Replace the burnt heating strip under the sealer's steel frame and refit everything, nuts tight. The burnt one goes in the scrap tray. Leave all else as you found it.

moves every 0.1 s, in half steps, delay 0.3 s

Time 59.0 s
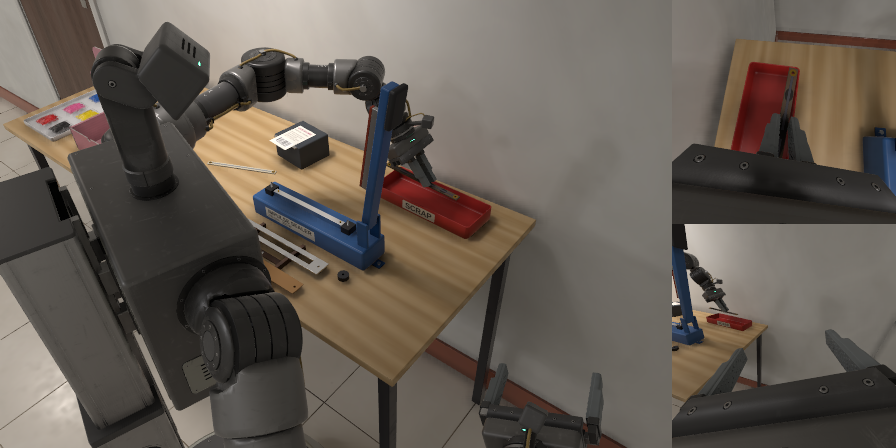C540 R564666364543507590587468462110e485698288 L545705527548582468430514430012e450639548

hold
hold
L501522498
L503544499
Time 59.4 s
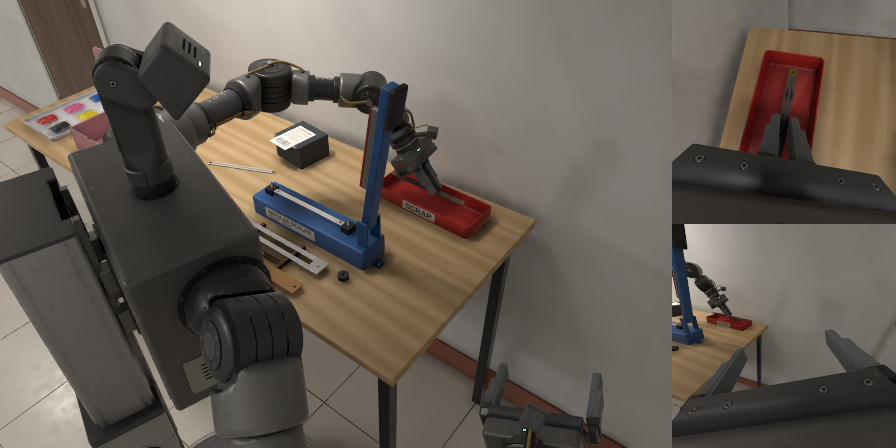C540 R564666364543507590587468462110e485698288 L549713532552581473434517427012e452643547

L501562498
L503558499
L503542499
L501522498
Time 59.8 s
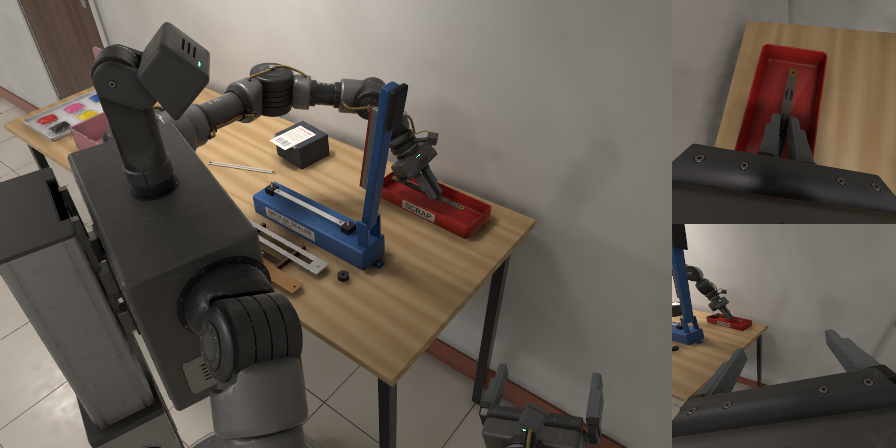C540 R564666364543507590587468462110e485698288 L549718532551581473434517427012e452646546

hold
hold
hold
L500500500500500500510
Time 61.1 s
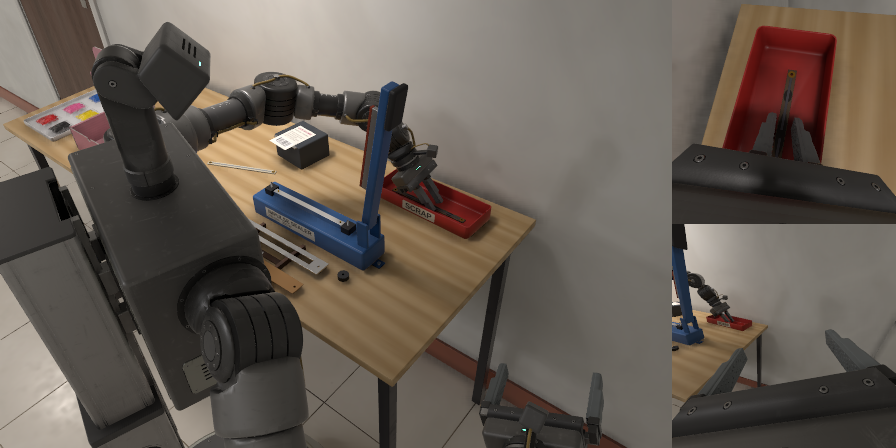C540 R564666364543507590587468462110e485698288 L549724532552581473434517427022e453650545

L435460498497496501500
L395470508497494501500
L369478521496492503500
L354486533496490503500
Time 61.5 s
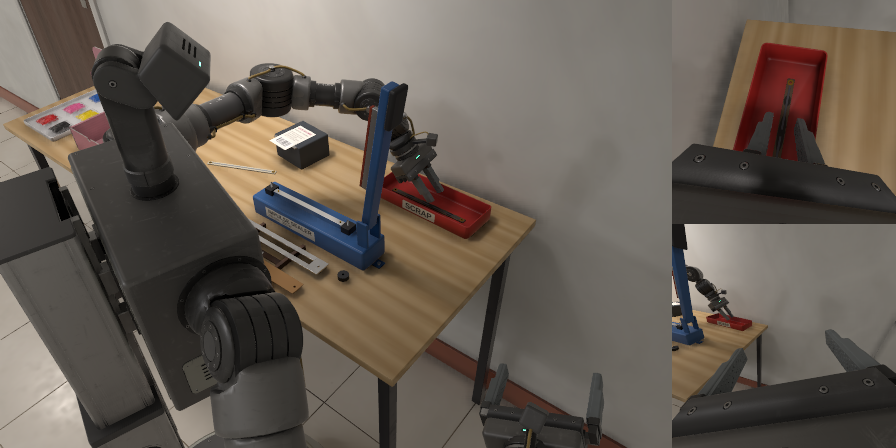C540 R564666364543507590587468462110e485698288 L548716531552581473434517427030e451645547

L352494539494488503500
L355500548494488503500
L355504552494486503500
L357506556494486503500
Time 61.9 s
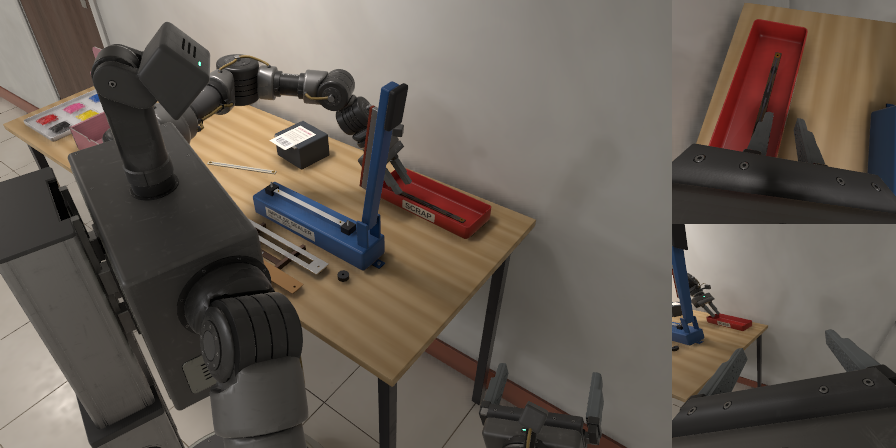C540 R564666364542507590587468462110e485698288 L525711535552581475438516423030e428643558

L358508558494486503500
L360510562493486505500
L362510563494484503500
L364512564494484503500
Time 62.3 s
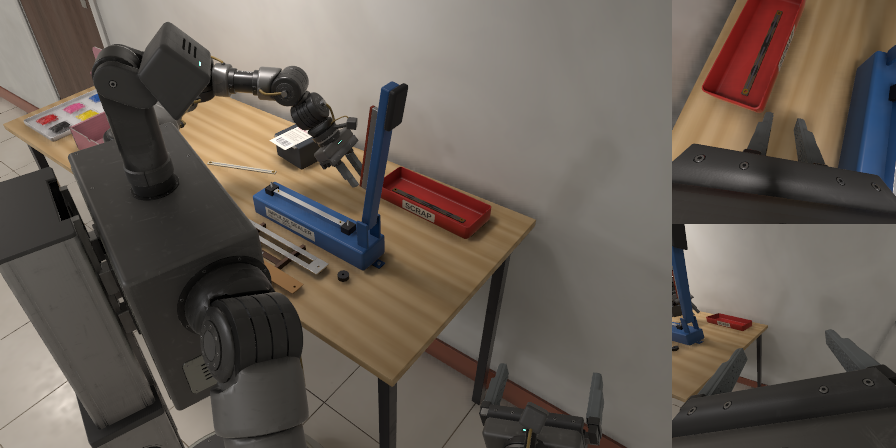C540 R564666364542507590587468462110e485698288 L498711544553581477445512417030e400643563

L365510567494484503500
L368512569494486503500
L368510573495486504500
L370510574495488504500
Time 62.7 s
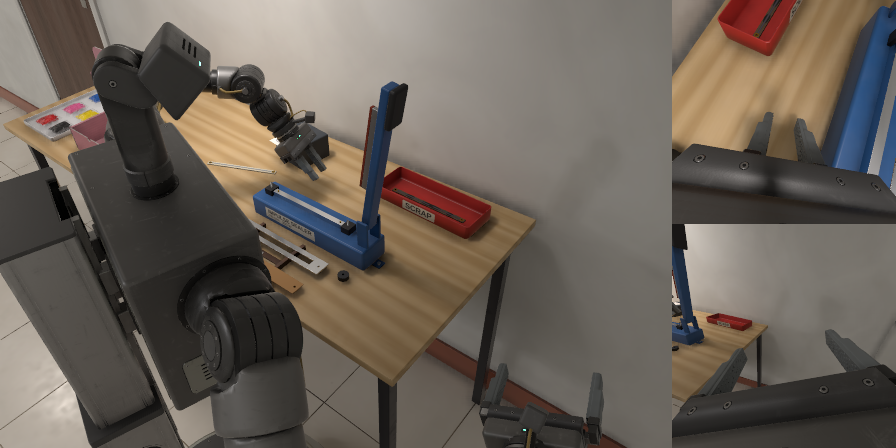C540 R564666364542507590587468462110e485698288 L472713557554581479454507411030e375642560

L371508577495488504500
L374510579496488503500
L387508577496490503500
L410504564
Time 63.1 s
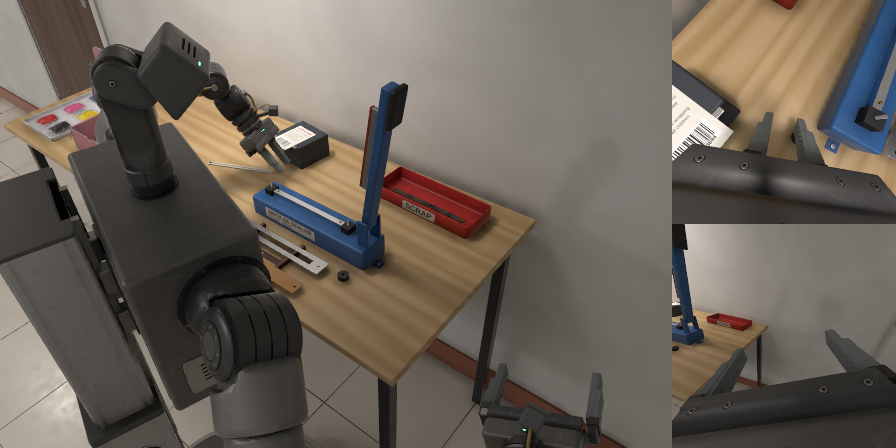C540 R564666364543507590587468462110e485698288 L447715570554582481462503407030e357639554

L436500549499496502500
L467500527
hold
hold
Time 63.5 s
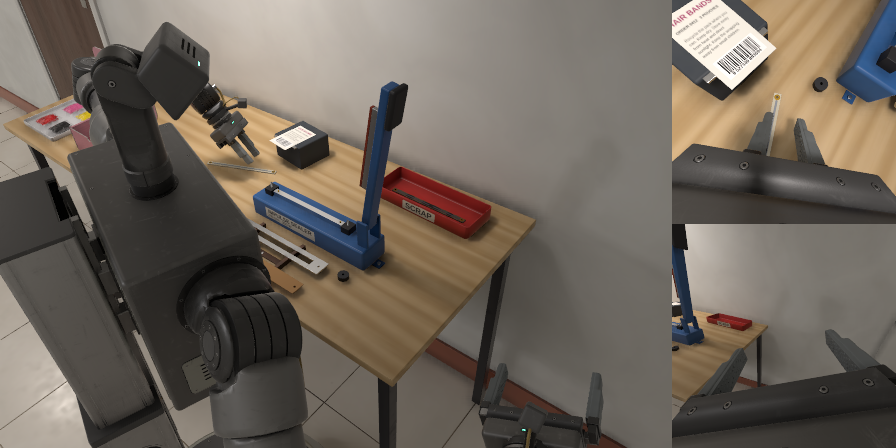C540 R563666364543507590587468462110e485698288 L425716585554582482468500405030e350637550

hold
L500500500
L500504500
L499520502
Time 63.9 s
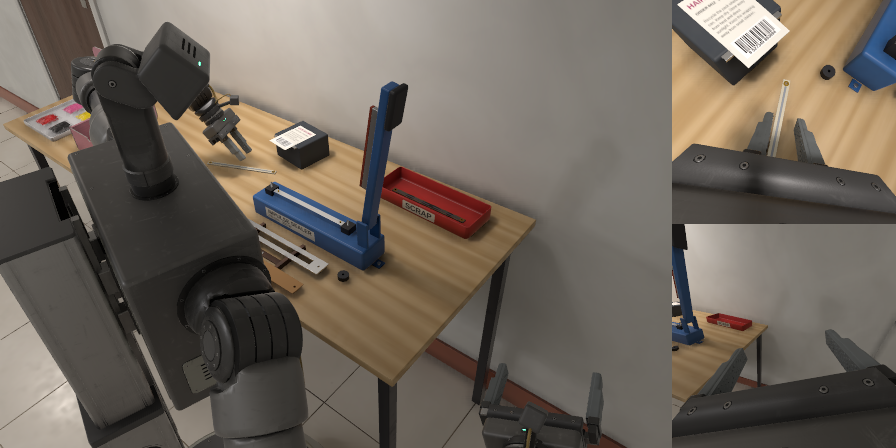C540 R564666364543507590587468462110e485698288 L420716588554582482469500405030e350637550

L501540503
L500554504
L500554504
L499536502
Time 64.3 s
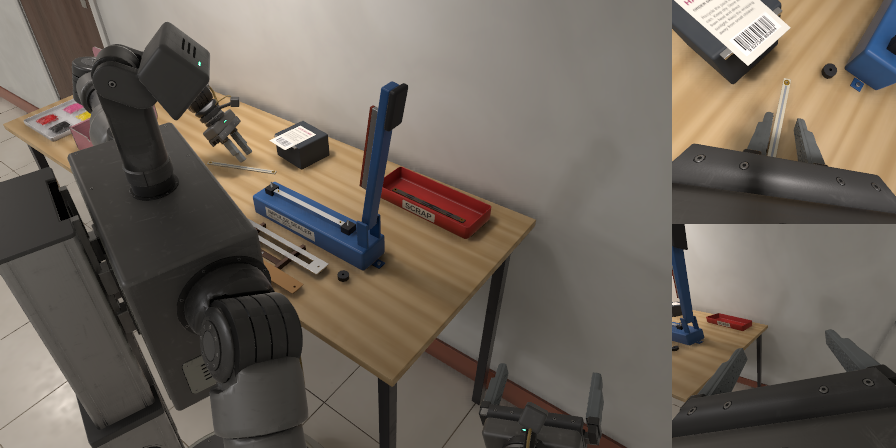C540 R564666364543507590587468462110e485698288 L420718589554583483469500405030e350637550

L500520500
hold
hold
hold
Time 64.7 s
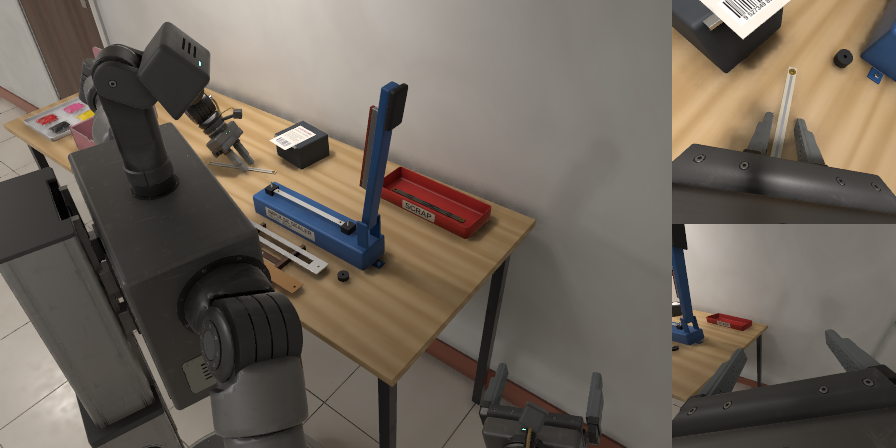C540 R564666364543507590587468462110e485698288 L420727589554582482469500405030e353639552

L500502500500500500469
hold
hold
hold
hold
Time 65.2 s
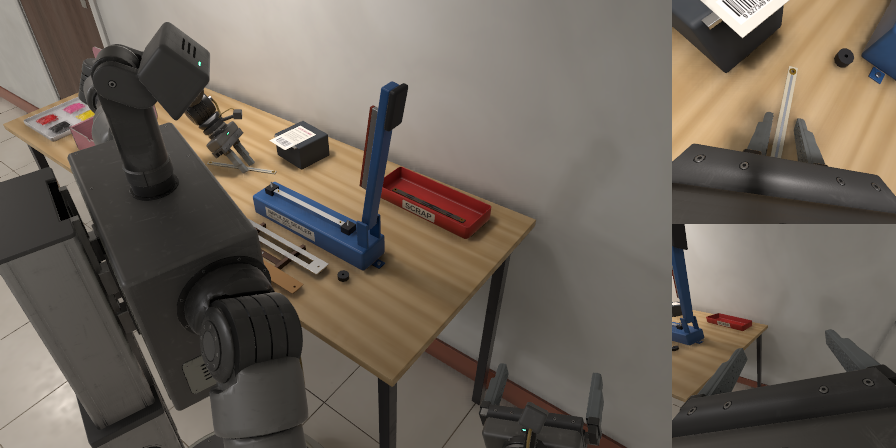C540 R564666364543507590587468462110e485698288 L420727589554582483469500405030e353639552

hold
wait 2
L500488500
L504474497500502500500
L523456483500504500500
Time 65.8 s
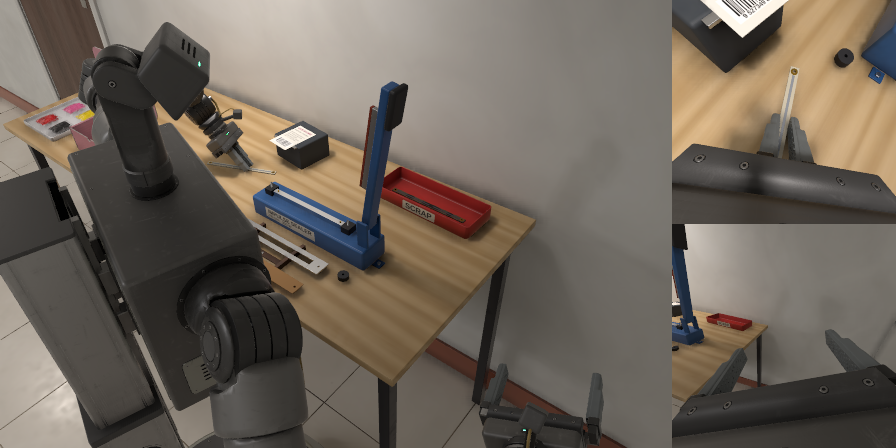C540 R564666364543507590587468462110e485698288 L420727589554582483469500405013e353639552

L548448463500506500500
L579442441500512500500
L598442422500516500500
L610446412498520499500
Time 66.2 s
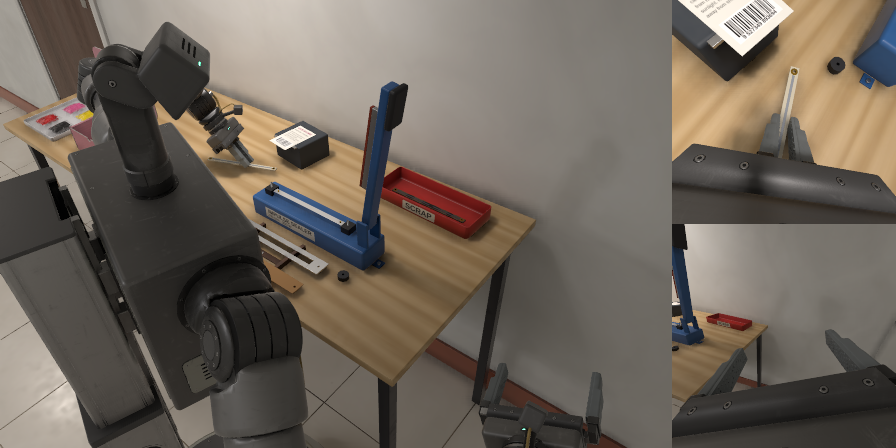C540 R563666364543507590587468462110e485698288 L423722587554582482468500405013e352638551

L614452410498522499500
L616456411498524499500
L617456409500524500500
L615456408500524500500
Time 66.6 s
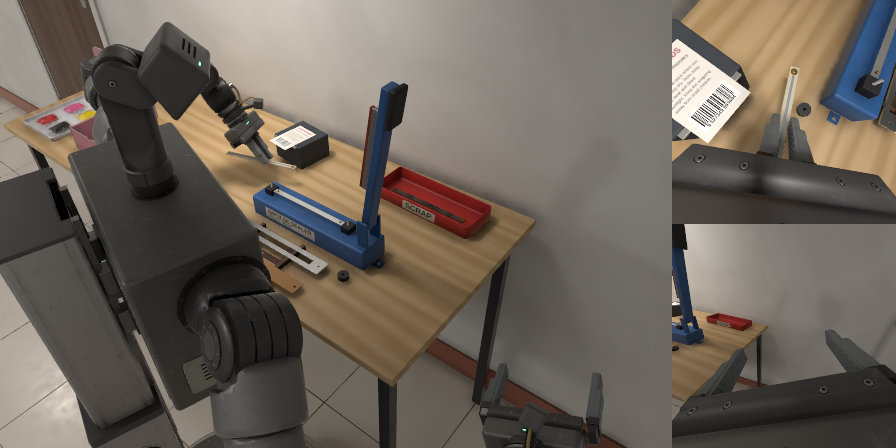C540 R564666364543507590587468462110e485698288 L441711573552582477458500409013e355638553

L612458409500522500500e596504533
L610458412500520500500e604498528
L606458417500516500500e606492524
L584466435500512500500
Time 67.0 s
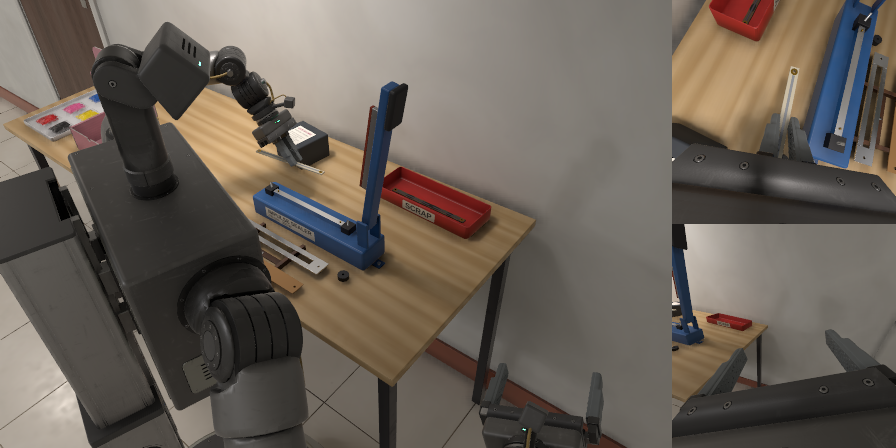C540 R564666364543507590587468462110e485698288 L463703555547582469445500417013e369640559

L561474452498508499500
L532486475
hold
L501500498500500500500
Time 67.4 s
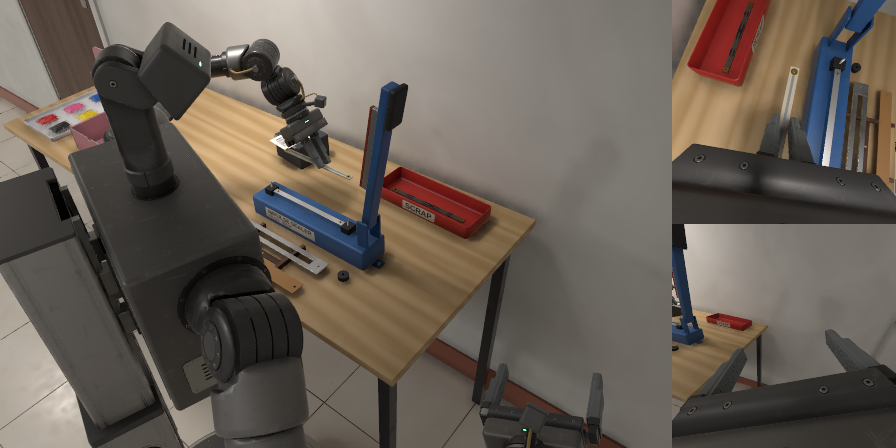C540 R564666364543507590587468462110e485698288 L480697542544583465437500422013e388640563

L500500500
hold
B497500504
B489500517
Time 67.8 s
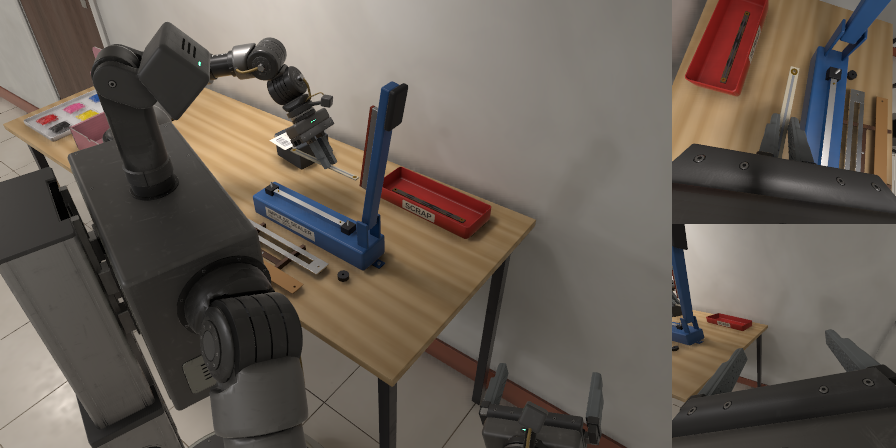C540 R564666364543507590587468462110e485698288 L484695539543582463436500423013e392639563

R497498501 L495498502 B478499535
R493496501 B467499548
R491494500 L489496499 B461499552
R497498498 B459499555
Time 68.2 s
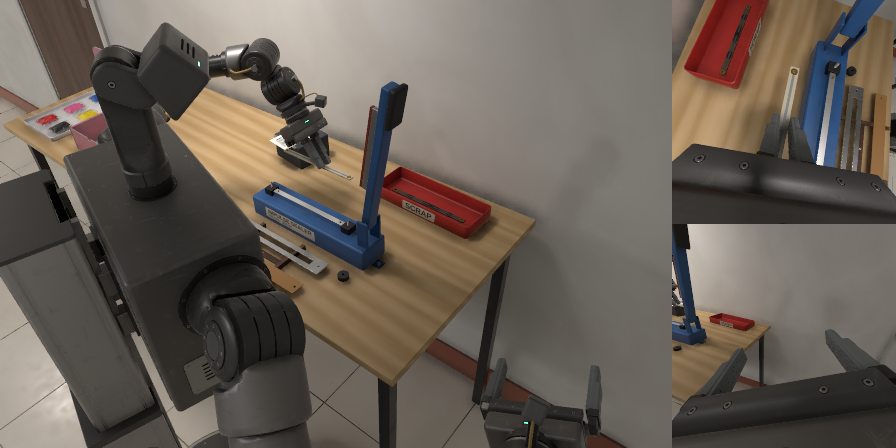C540 R564667367540507591588468464110e487698289 L480695539544583464437499422013e387639562

B463499555
B469499546
B479500530
R503502502 B491501511
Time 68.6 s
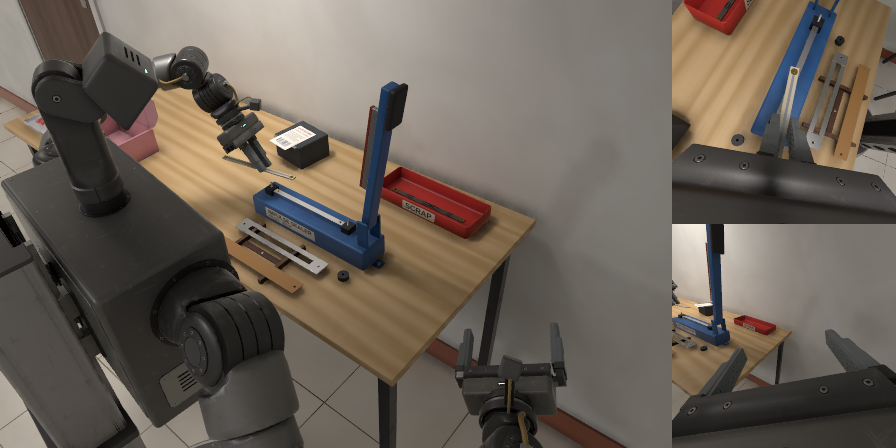C540 R554666384523507597593468481110e493698293 L439695538550582474453500412013e349639545

R505504498 L508502502
L510502503
hold
hold
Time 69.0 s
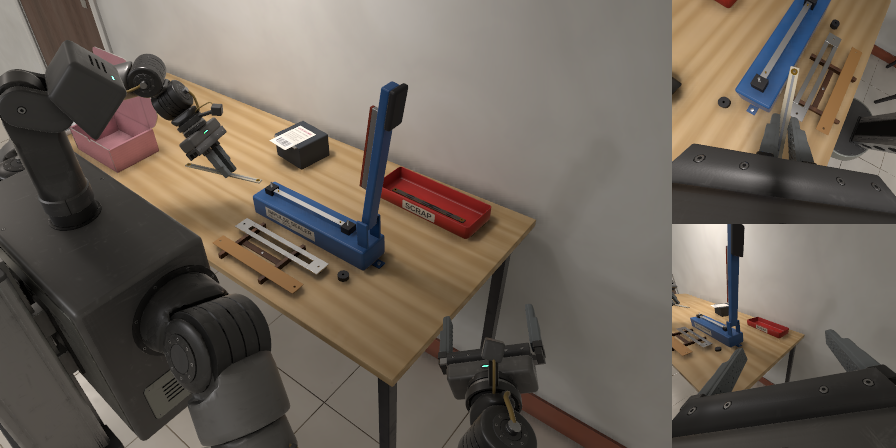C540 R548666390515507599594467488110e495698295 L422695534552582477460500408013e328639532

hold
hold
hold
hold
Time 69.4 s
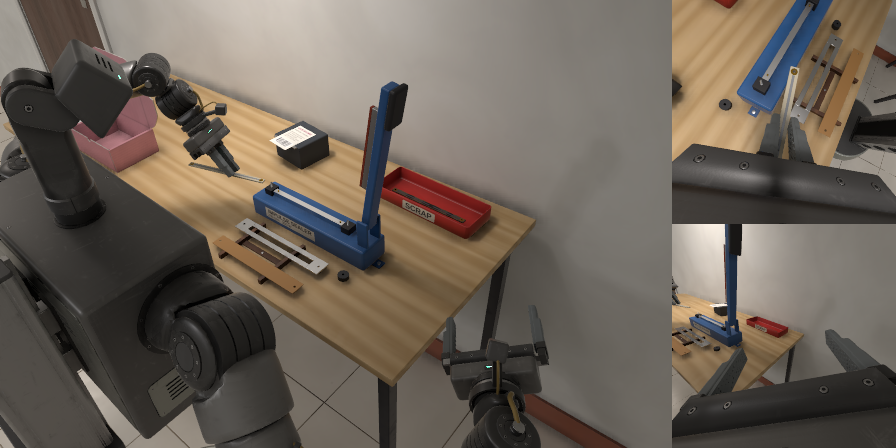C540 R549666390515507599594468488110e495698295 L424695535552582477460500408013e329639533

L498500499
hold
hold
L525502491500502500500 B500500500
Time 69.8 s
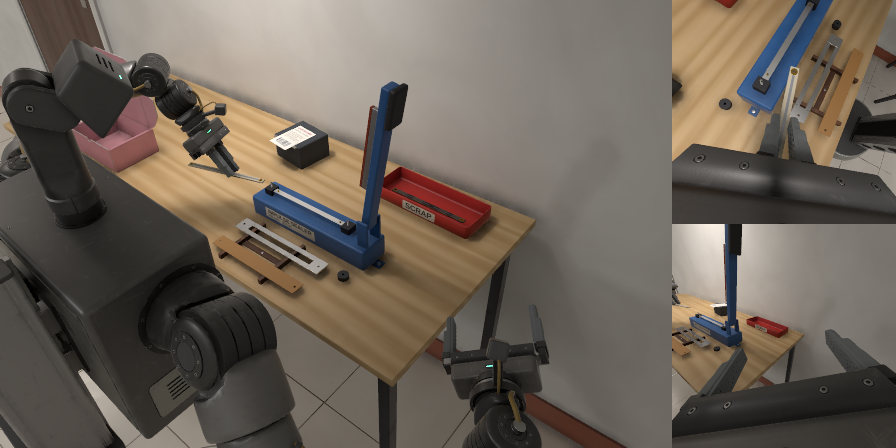C540 R549666390515507599594468488110e496698295 L424695535552582477460500408013e329639533

L555504480500506500500
L593504465500512500500
L622500453500516500500
L639496447500520500500
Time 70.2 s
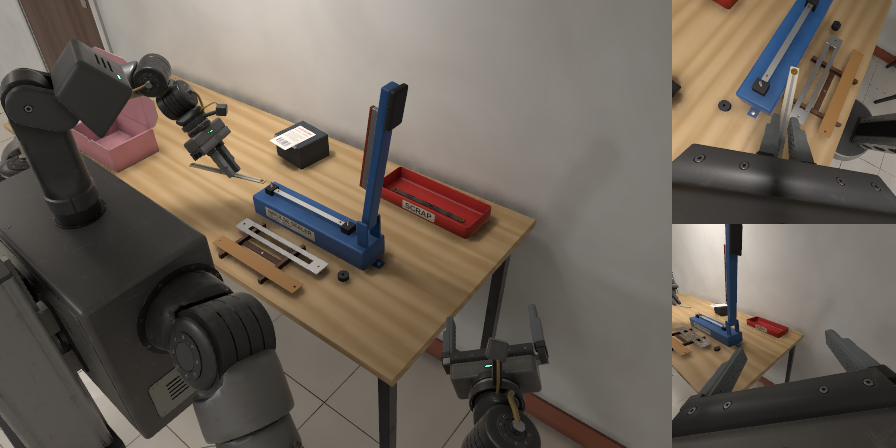C540 R549666390515507599594468488110e496698295 L426695534552582477459500409013e329640533

L647496442500524500500
L644510443503524499500
L636528445501522498500
L603550459501516498500
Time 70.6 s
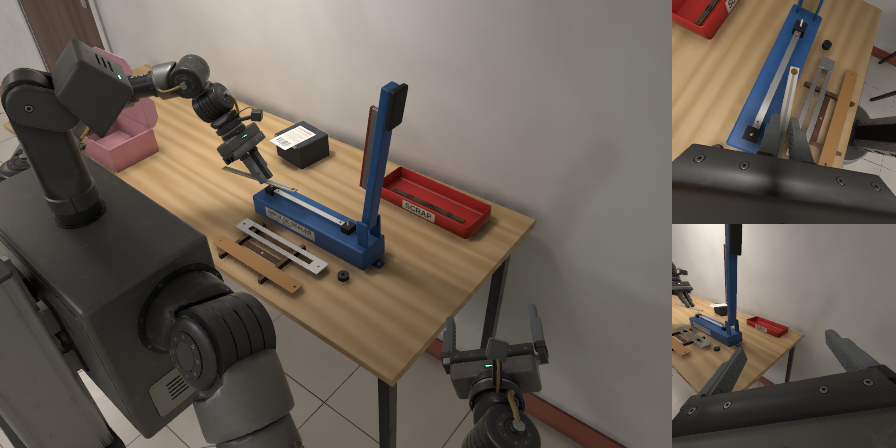C540 R549666390515507599594468488110e496698295 L445695526549582472451499413013e350641538

L566562475500510500500
L528554490
L508532498
L499512502501500498500
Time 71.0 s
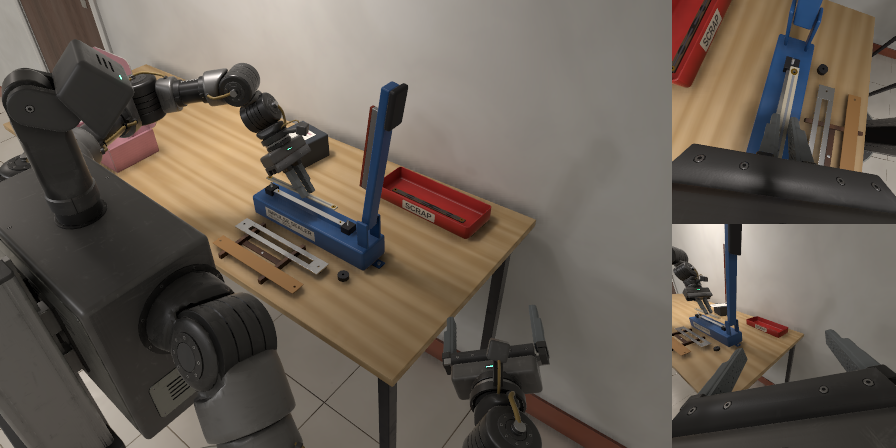C540 R550667390515507599594468488110e496698295 L472701515544582465438500422013e378643537

hold
hold
hold
hold
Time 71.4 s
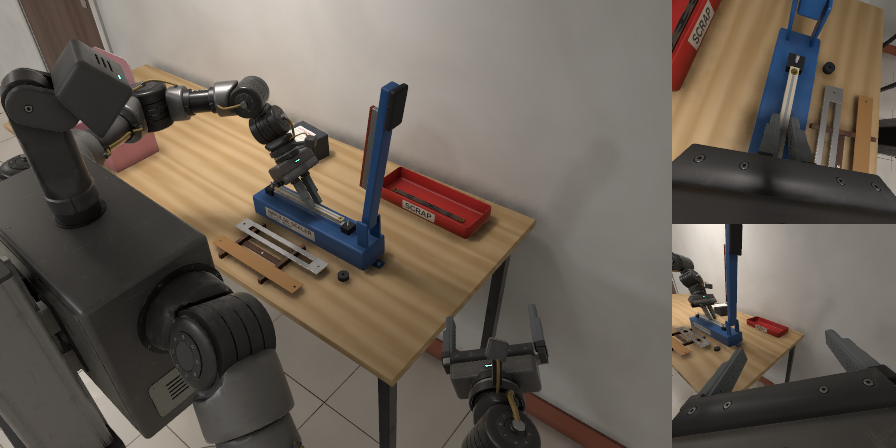C540 R549666390515507599594468488110e496698295 L475707515544582464437500422013e383647536

L498502499
L498508499
L500512500
L499512502500502500500
L500508500
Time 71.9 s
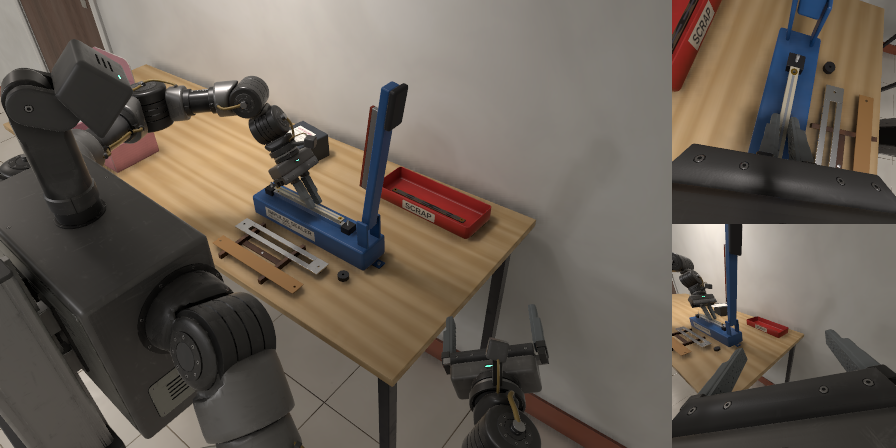C540 R549666390515507599594468488110e496698295 L474707515544582464437500422013e383647536

hold
L500502500
hold
hold
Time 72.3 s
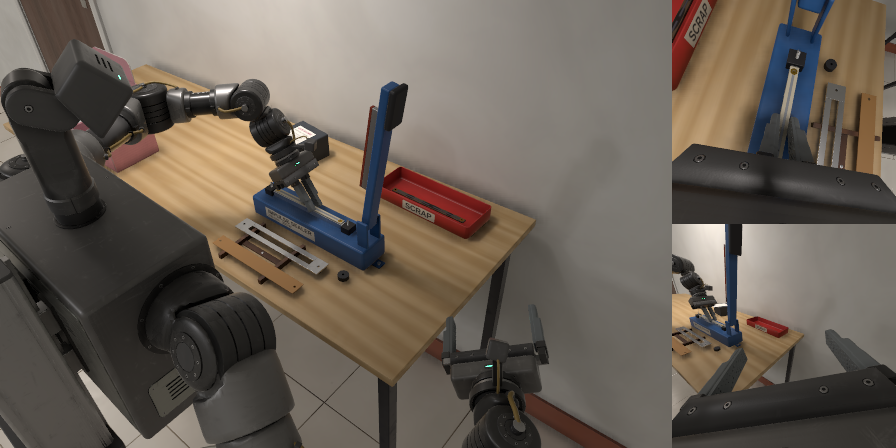C540 R549666390515507599594468488110e496698295 L474709515544582464436500423013e383648535

L500502500500500500511
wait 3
L500492500
L500480500
L490468490500500500526
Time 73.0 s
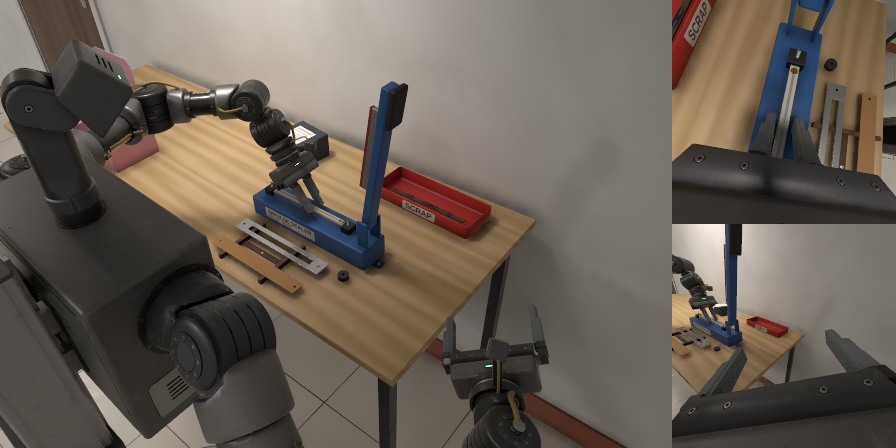C540 R549666390515507599594468488110e496698295 L474710515544582464436500423024e383648535

L466460470e467480509
L436460446e440486513
L407470421e420496513
L390486402500502500500e408504509
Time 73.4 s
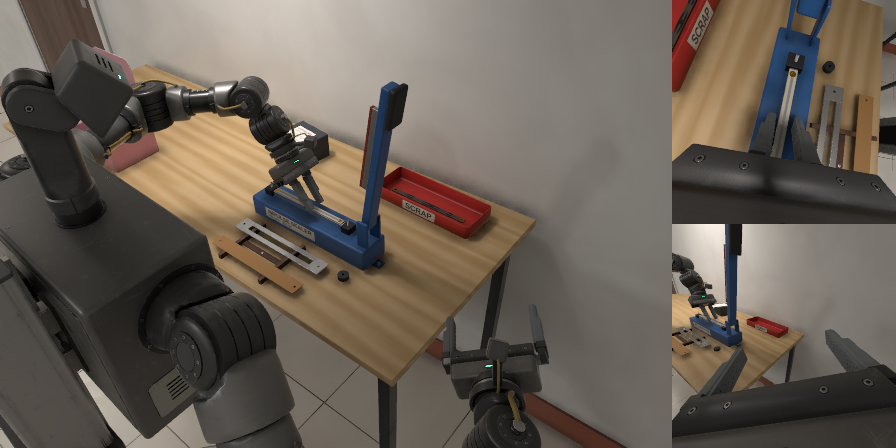C540 R549666390515507599594468488110e496698295 L474707514544582464436500423024e382647536

L384502392
L397512397
L423524412497502501500
L454532434
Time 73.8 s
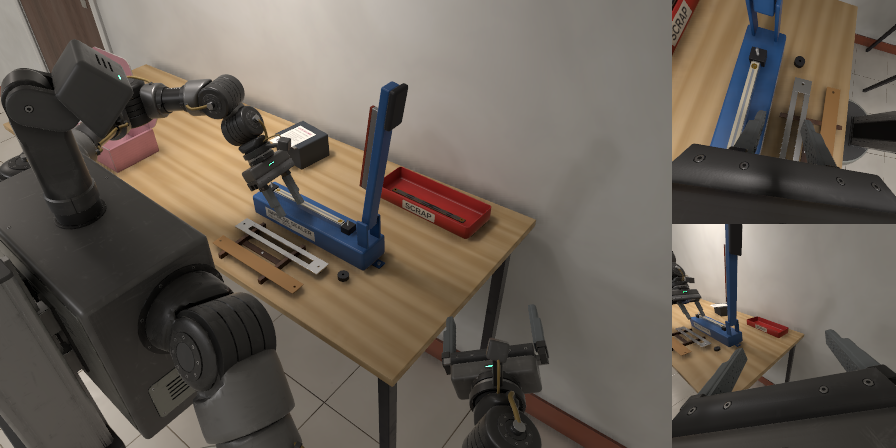C540 R549666390515507599594468488110e496698295 L459701501544583465436501423050e368645538

L486534460
L502526480
L505514491
hold
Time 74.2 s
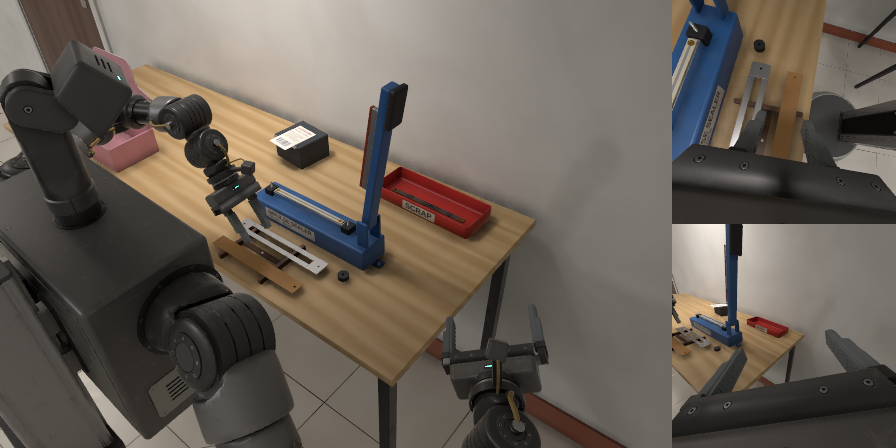C540 R549666390515507599594468488110e496698295 L443705484544582464436501423050e359649538

L500500500
hold
L500502500
L496516503
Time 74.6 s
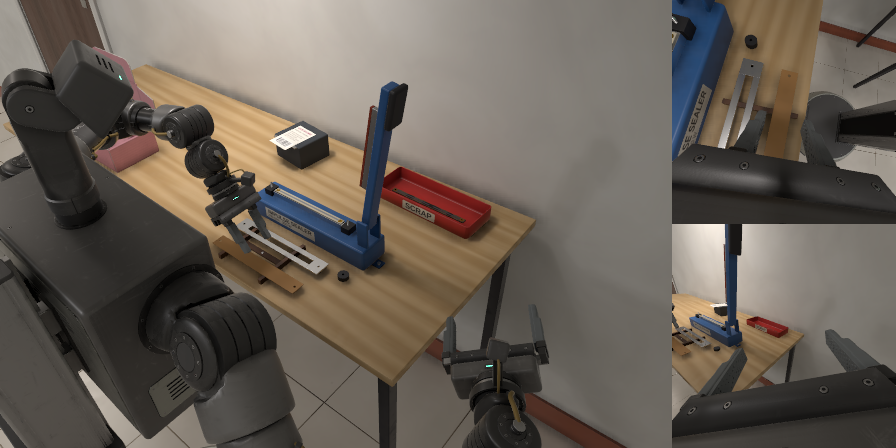C540 R549666390515507599594468488110e496698295 L443708482543582463435500424050e360652537

L493532505
L488556509
L485572510
L485572510
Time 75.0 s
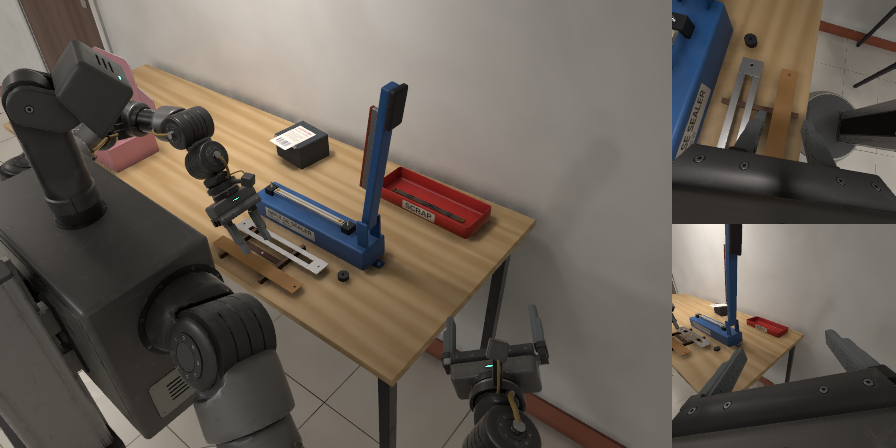C540 R549666390515507599594468488110e496698295 L443710482543582463435500424050e360652537

L489558508
L493534505
L495518502
hold
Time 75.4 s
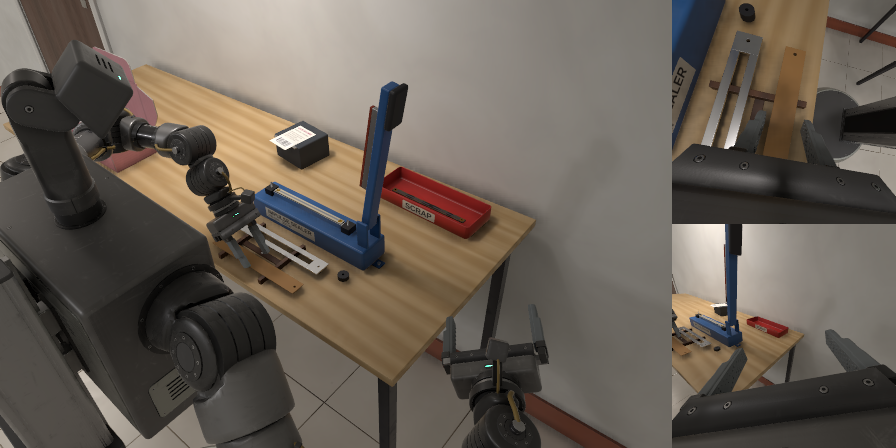C540 R549666390515507599594468488110e496698295 L440722484543582463435500424050e356660535

hold
hold
L500500500500500500473
hold
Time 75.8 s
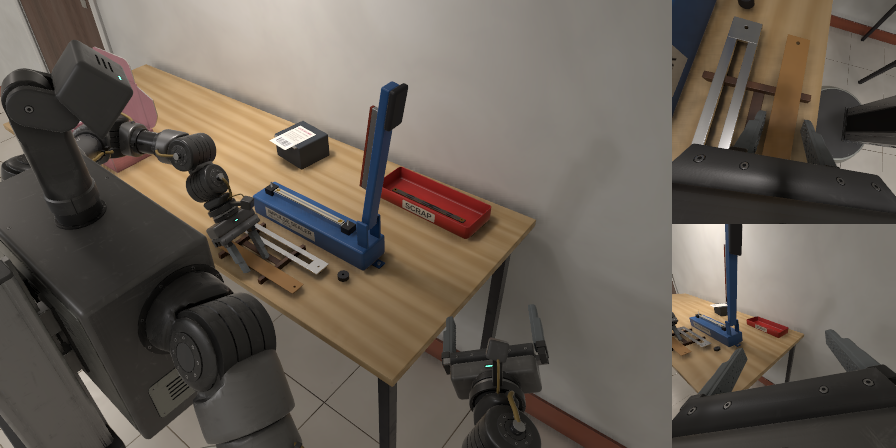C540 R549666390515507599594468488110e496698295 L440726484543582463435500424050e354663535

hold
hold
hold
hold
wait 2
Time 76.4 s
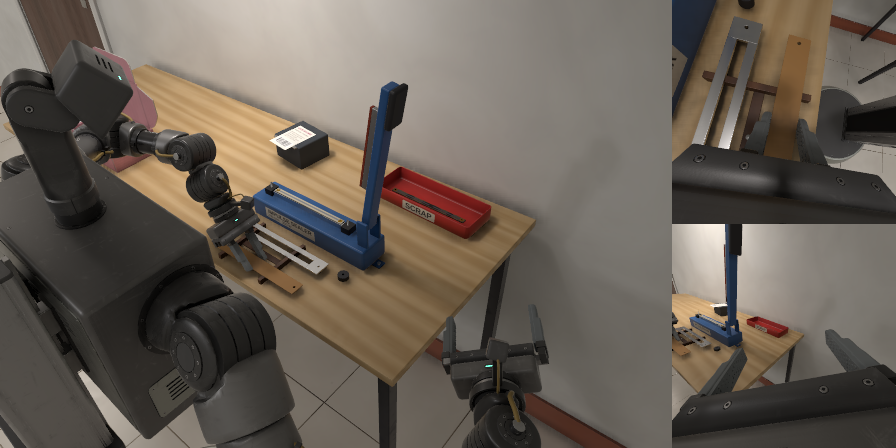C540 R549666390515507599594468488110e496698295 L440726484543582463435500424035e354663535

L500486500
L503470504
L515454515
L529448530e521458512
L548442554
L564438574
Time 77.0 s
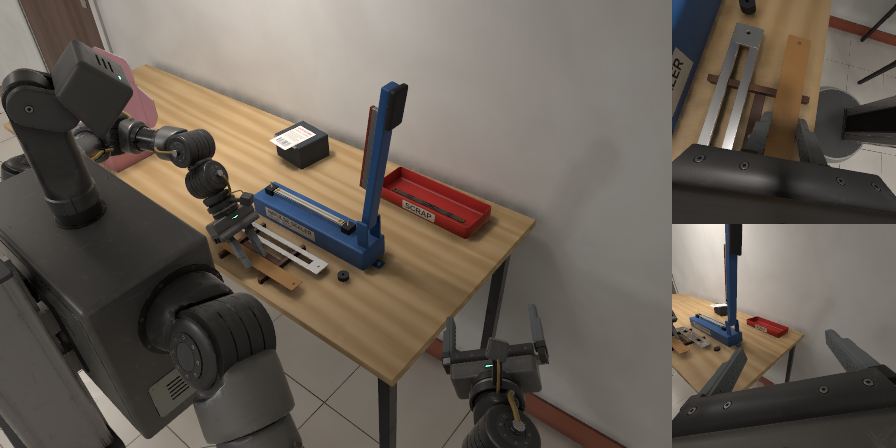C540 R549666390515507599594468488110e496698295 L440722485543582463435500424035e354662535

L577438588
L580444590
L582454591
L579466589
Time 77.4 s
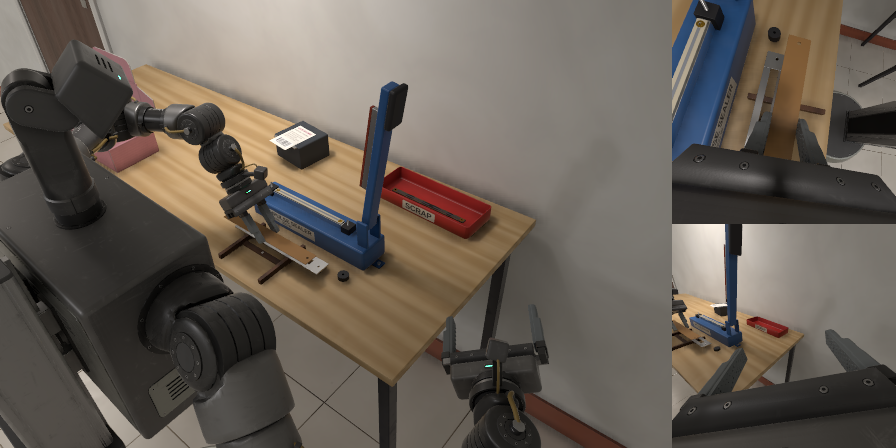C540 R549666390515507599594468488110e496698295 L450711495543582463435500424035e359653537

L566486575
L550502558
L528514532
L511516513
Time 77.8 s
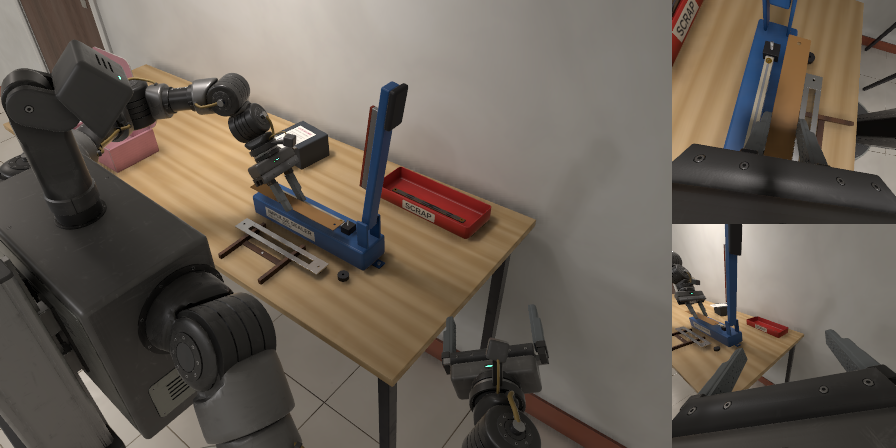C540 R549666390515507599594468488110e496698295 L463703510543582463435499424035e372646537

hold
L497506501
hold
hold
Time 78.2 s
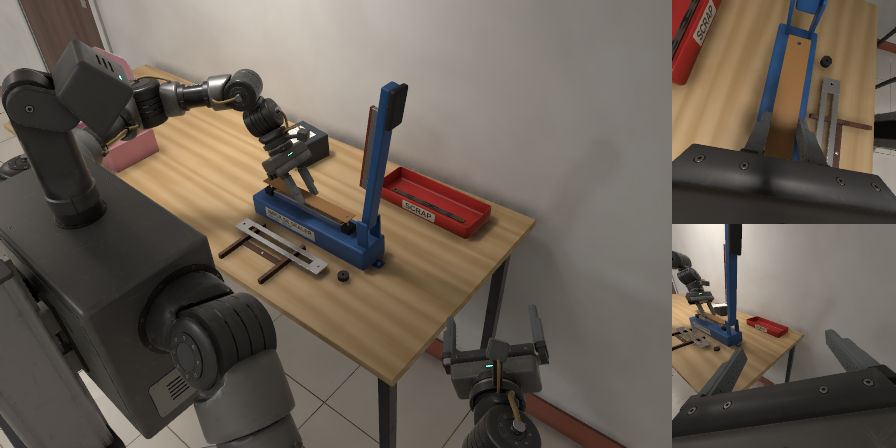C540 R549666390515507599594468488110e496698295 L470705518543582463435500424035e379645536

hold
L500500500
L502502501
L502506501
L500512500
L500514500
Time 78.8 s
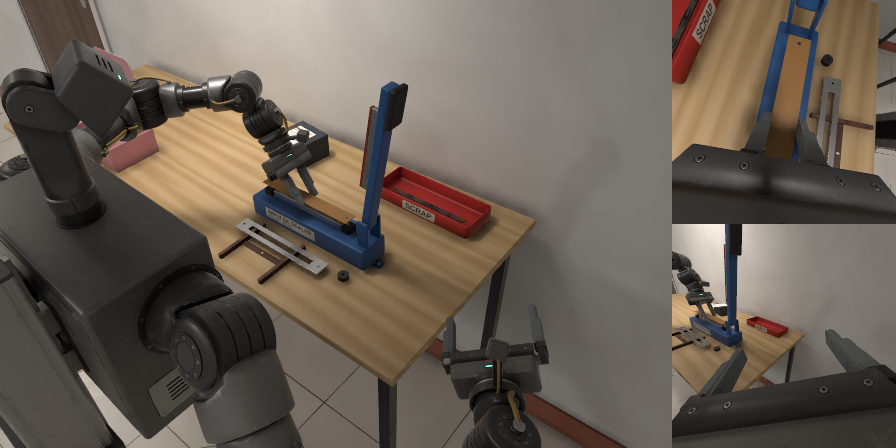C540 R549666390515507599594468488110e496698295 L470705518543582463435500424035e379646536

L500514500
L499514502
L499512502
L499512502
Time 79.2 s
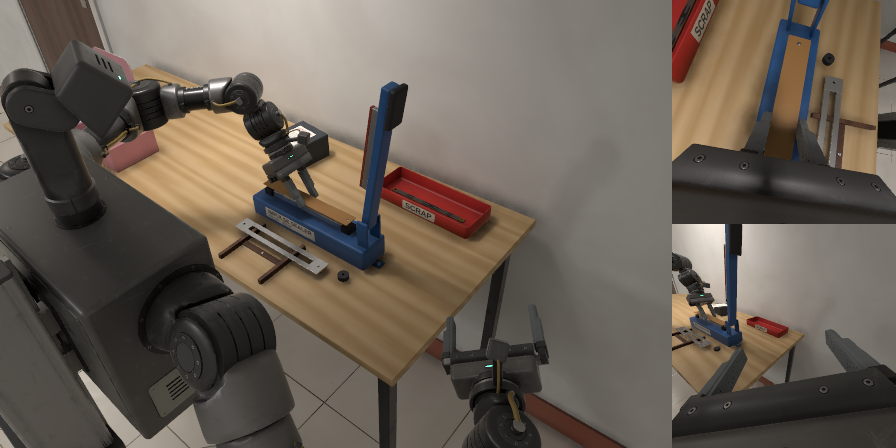C540 R549666390515507599594468488110e496698295 L470707518543582463435500424035e379647536

L499510502
hold
hold
L499502502500500500515
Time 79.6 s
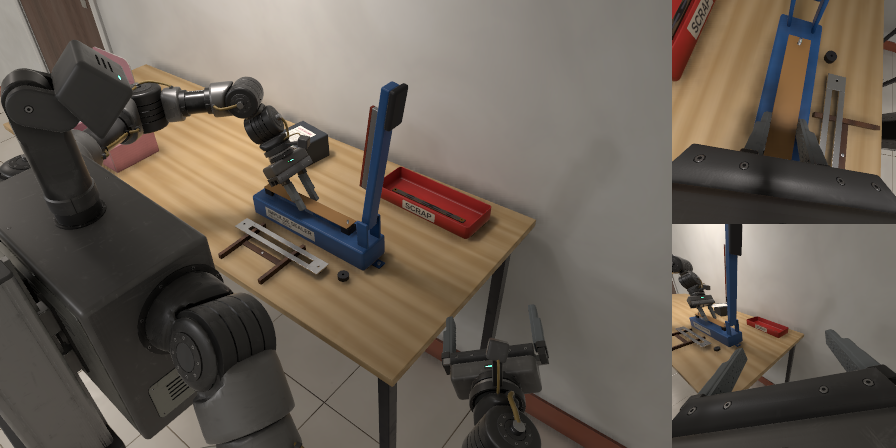C540 R549666390515507599594468488110e496698295 L470710518543582463435500424035e379648536

hold
hold
L500500500
hold
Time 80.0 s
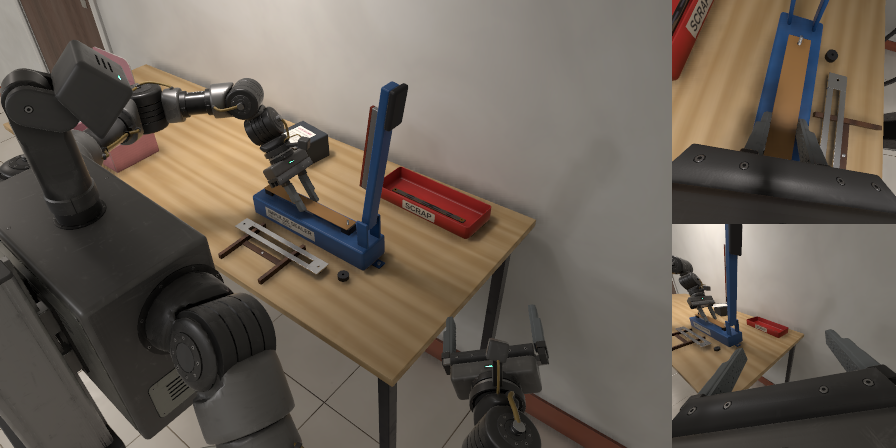C540 R549666390515507599594468488110e496698295 L470710518543582463435500424036e379648536

L501488498
L499476497500500500505
L487464486
L470458467
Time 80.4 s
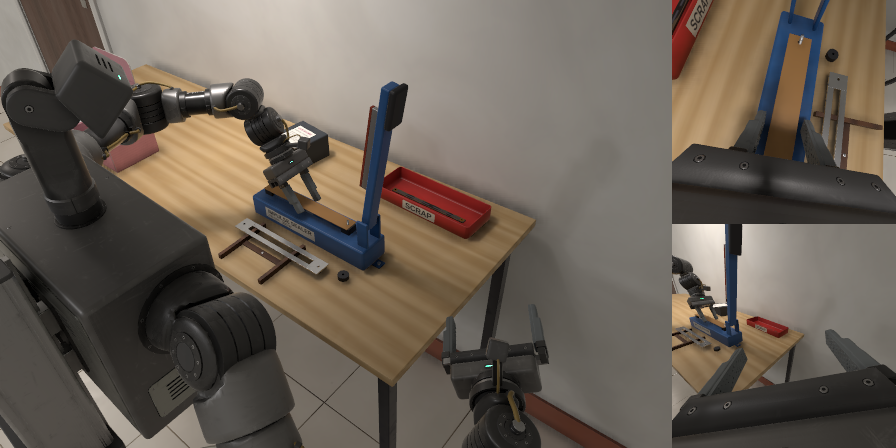C540 R549666390515507599594468488110e496698295 L470710518543582463436500424050e379648536

L446462440
L427478416
L430500411e443506505
L451518423e463516500
